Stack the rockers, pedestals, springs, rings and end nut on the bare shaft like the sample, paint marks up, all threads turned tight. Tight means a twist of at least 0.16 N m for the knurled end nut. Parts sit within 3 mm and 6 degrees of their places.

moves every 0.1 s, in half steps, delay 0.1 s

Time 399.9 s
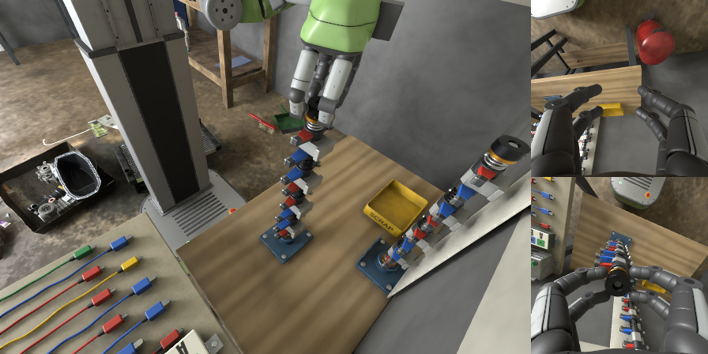C549 R520548323500600500534500594026t518479631i518520630m482520630r482479630e452506352 L555587442523589461586500551050t519533647i518467647m482467647r482533647e471547438

R494498500500382500500e499502499
R496500498500382500500e499502499
R496498498500382500500e499500499
R494498500500380500500e497500500
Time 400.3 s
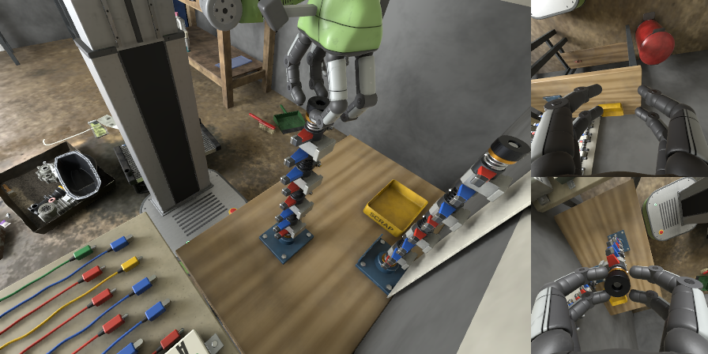C549 R520548323500600500443500582026t518479631i518520630m482520630r482479630e451506352 L555587442523589461586500551050t519533647i518467647m482467647r482533647e471547438

R494498500500380500500e497502500
R496498498500382500500e499502499
R496498498501386499500
R496500498501400499500
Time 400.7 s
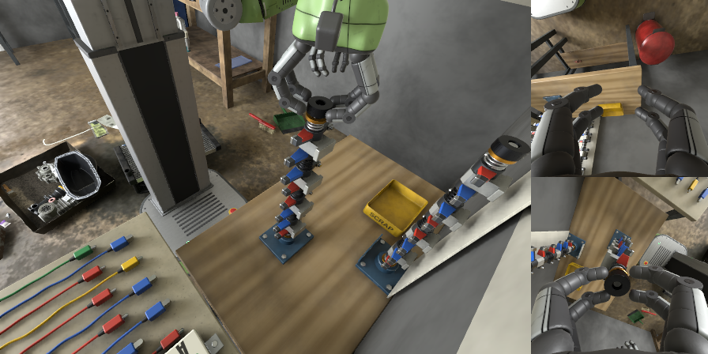C549 R519548322500600500401500511026t518479631i518520630m482520630r482479630e451507352 L555587442523589461586500551050t519533647i518467647m482467647r482533647e471547438

R496500498500422500500
R499498499499456499500
R497498500499484499500
hold
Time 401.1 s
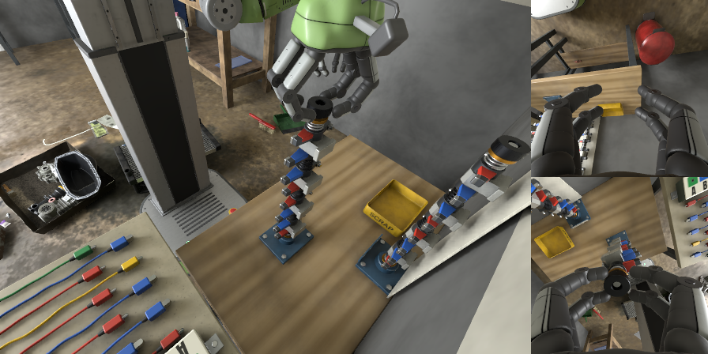C549 R519548322500600500406500465026t518479631i518520630m482520630r482479630e452509351 L555587442523589461586500551050t519533647i518467647m482467647r482533647e471547438

hold
hold
hold
Rt500506500i500496500m500496500r500505500
hold
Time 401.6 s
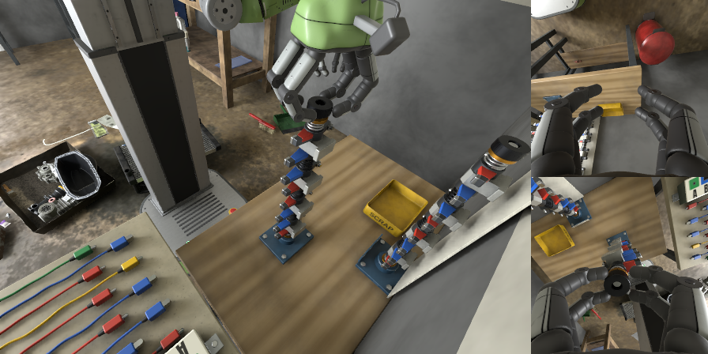C549 R519548322500600500406500465024t518480631i518520630m482520630r482480630e451509351 L555587442523589461586500551050t519533647i518467647m482467647r482533647e471547438

Ri500496500m500495500r500505500
R497498500500502500500t500499499i500496500m500495500r500505500
Rt500500499i500498500m500498500r500502499
R494498500500504500500t500503497i500495497m500495497r500506496
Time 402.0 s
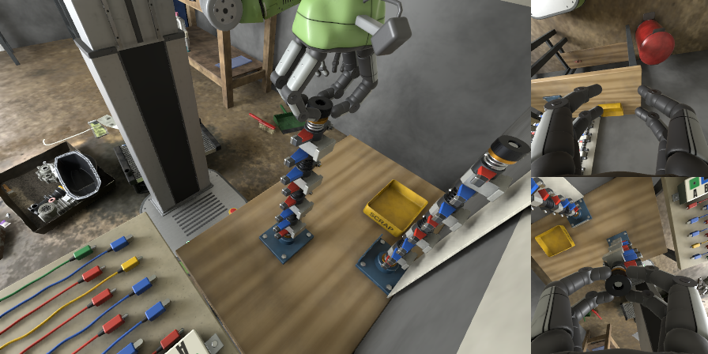C549 R520548322500600500406500465017t518482631i518515630m482515630r482485631e452509351 L555587442523589461586500551050t519533647i518467647m482467647r482533647e471547438

R494500500500510500500t500504498
R496500501500520500500i500497498m500497498r500505497
R494498500500544500500i500496498m500498499r500506497
R494498500500570500500t500504498i500494497m500497498r500507496
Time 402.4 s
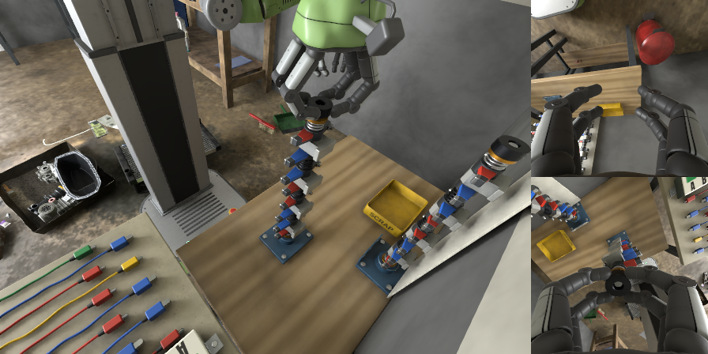C549 R520548322500600500403500476016t518483630i518514629m482513628r482485630e452509351 L555587442523589461586500551050t519533647i518467647m482467647r482533647e471547438

R496498501500594500500t500505498i500493497m500495498r500508496
R496498501500610500500t500506497i500492496m500494497r500509495
R496498501501616499500i500491495m500493496r500510494
R496498501500618500500t500507496
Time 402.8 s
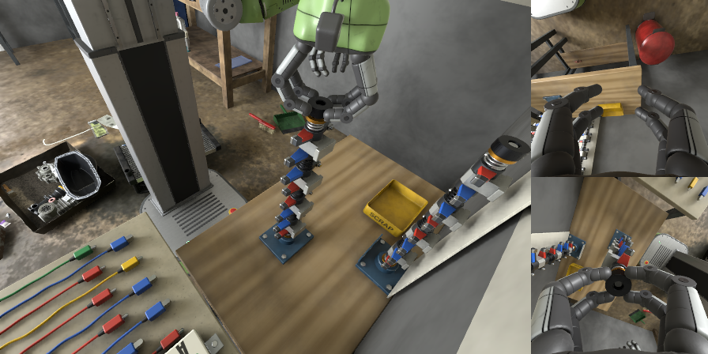C549 R520548323500600500410500543016t518483630i518514629m482512629r482485630e451505352 L555587442523589461586500551050t519533647i518467647m482467647r482533647e471547438

R496498501500618500500
R496498501500618500500e500488500
R496498501499618499500e501500499
R496498501500618500500e504506499
